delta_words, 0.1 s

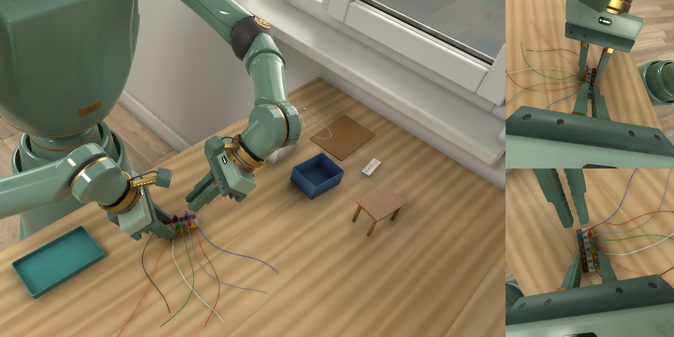R -82 696 514, 51 84 20, 36 1 -93, 29. L -30 644 535, -60 77 -22, -34 -1 94, 9. Camera 712, 9 71 70, 99 -12 0

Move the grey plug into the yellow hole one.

R down 10 tipleft 1 close 29 L left 10 down 4 near 17 tipaway 0 open 1
